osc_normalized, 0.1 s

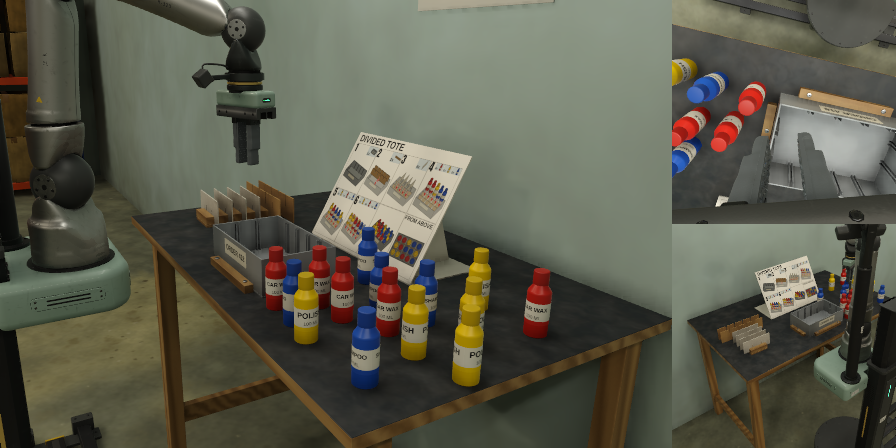R 328 -243 285, 0 0 -100, -31 95 0, 22. Base. Camera -96 -1261 482, 50 82 -28, 86 -52 1

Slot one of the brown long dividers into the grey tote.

[0.087, 0.124, -0.030, -0.011, -0.007, 0.079, 0.61, 0.000, 0.000, 0.000]
